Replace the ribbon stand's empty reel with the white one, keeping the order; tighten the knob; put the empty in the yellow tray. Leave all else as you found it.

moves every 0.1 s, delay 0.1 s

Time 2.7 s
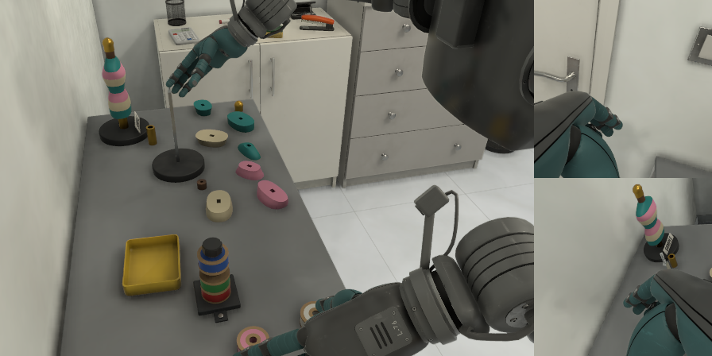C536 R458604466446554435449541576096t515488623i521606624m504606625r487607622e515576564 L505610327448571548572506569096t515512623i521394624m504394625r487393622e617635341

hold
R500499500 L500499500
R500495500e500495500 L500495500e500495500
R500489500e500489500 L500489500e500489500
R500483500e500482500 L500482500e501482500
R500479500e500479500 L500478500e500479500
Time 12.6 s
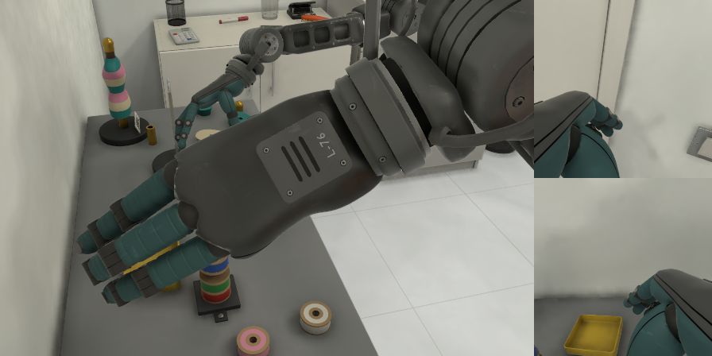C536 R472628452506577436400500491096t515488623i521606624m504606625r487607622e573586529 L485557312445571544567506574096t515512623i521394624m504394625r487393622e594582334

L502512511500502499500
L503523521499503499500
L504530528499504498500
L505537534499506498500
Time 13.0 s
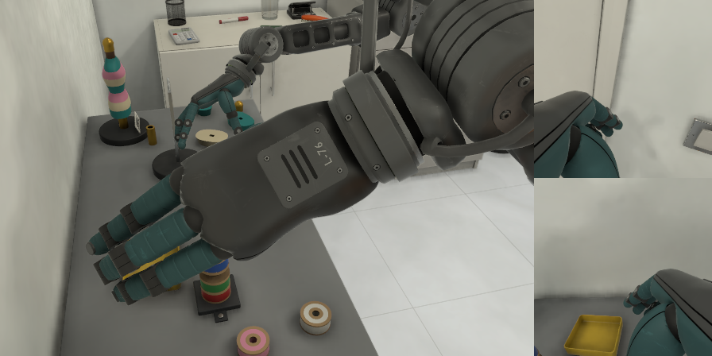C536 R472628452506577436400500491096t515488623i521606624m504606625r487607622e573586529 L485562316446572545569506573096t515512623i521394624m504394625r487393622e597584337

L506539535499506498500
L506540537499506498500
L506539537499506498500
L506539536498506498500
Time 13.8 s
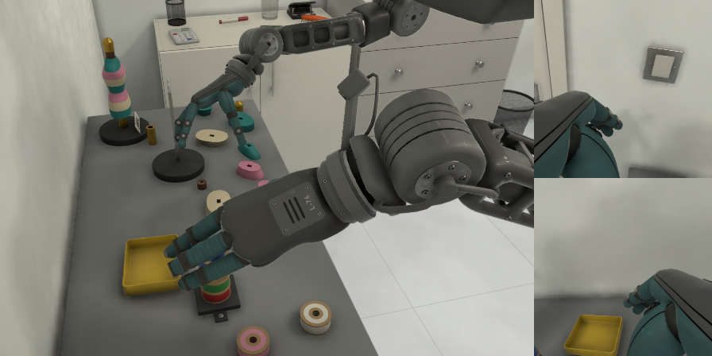C536 R472628452506577436400500491096t515488623i521606624m504606625r487607622e573586529 L490593345458576550580504560096t515512623i521394624m504394625r487393622e612588358

L506539536499506497500
L506539536499506498500
L506539537499506498500
L506540537498506498500
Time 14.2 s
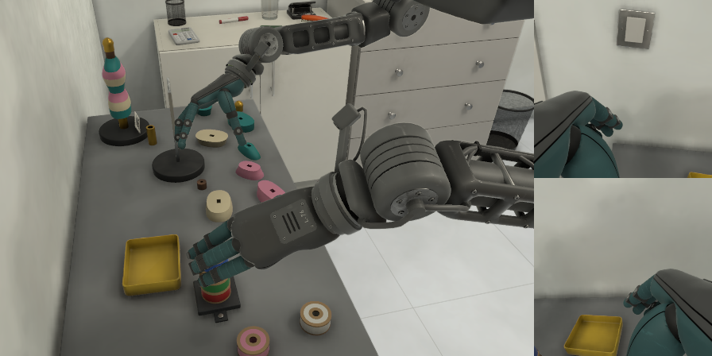C536 R472628452506577436400500491096t515488623i521606624m504606625r487607622e573586529 L492608360465578552584502554096t515512623i521394624m504394625r487393622e618588365

L505539536498506498500
L505538534499506498500
L505534531499506498500
L504526524
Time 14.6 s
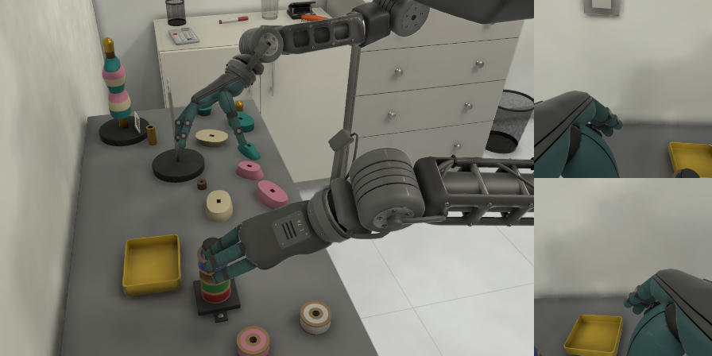C536 R472628452506577436400500491096t515488623i521606624m504606625r487607622e573586529 L495624375471580553589501546096t515512623i521394624m504394625r487393622e620588371

L503517517500503499500
L501509508
hold
hold
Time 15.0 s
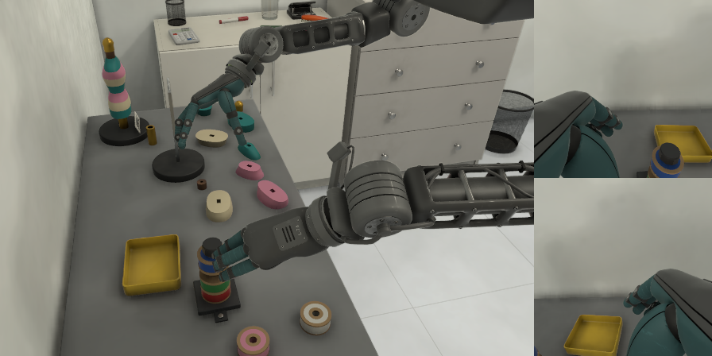C536 R472628452506577436400500491096t515488623i521606624m504606625r487607622e573586529 L496632382475581554591500542096t515512623i521394624m504394625r487393622e620588373

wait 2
Rr500499500
Ri501500500m501500500r500480501
Ri502500500m502500500r501448487
Ri502500500r502437457
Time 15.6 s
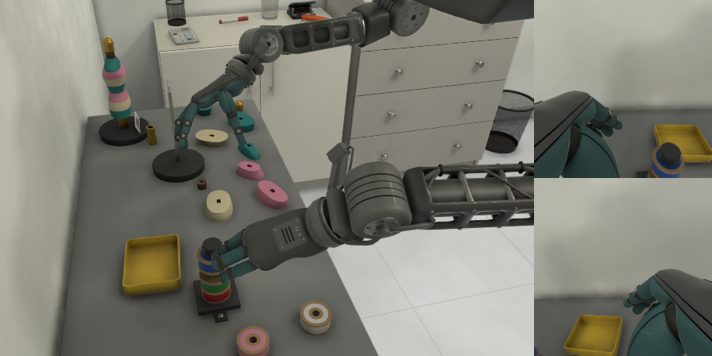C536 R472628452506577436400500491096t515488623i522606624m504606625r487595623e573586529 L496632382475581554591500542096t515512623i521394624m504394625r487393622e620588373

Rr502457447
Rr502485460
Rr501498486
Rr500500494
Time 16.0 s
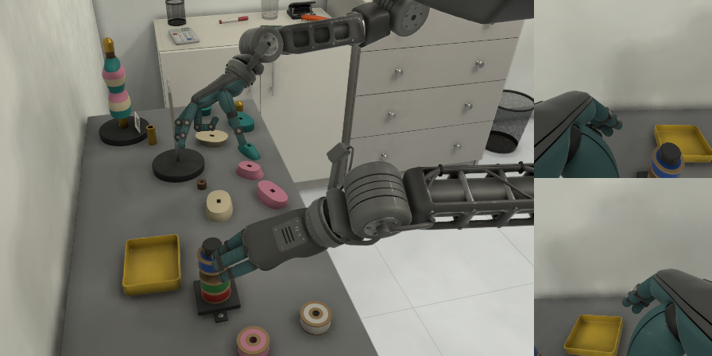C536 R472628452506577436400500491096t515488623i523606624m506606625r490540570e573586529 L496632382475581554591500542096t515512623i521394624m504394625r487393622e620588373

hold
Lr500502500
Li501500500m501500500r500520501
Li502500500r501552487
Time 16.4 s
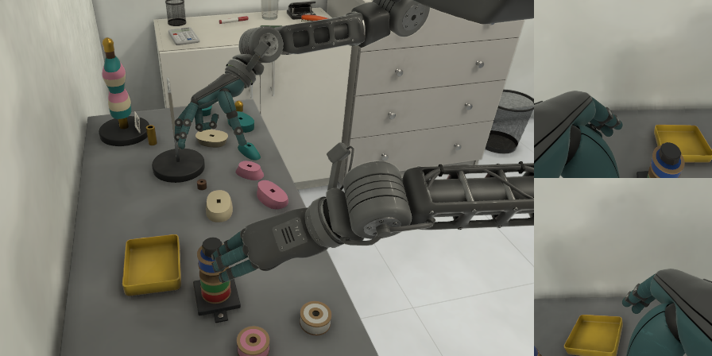C536 R472628452506577436400500491096t515488623i523606624m506606625r490540566e573586529 L496632382475581554591500542096t515512623i521394624m504394625r487395622e620588373

Lm502500500r502563458
Li502500500r502543447
Lr502515460
Lr501502485
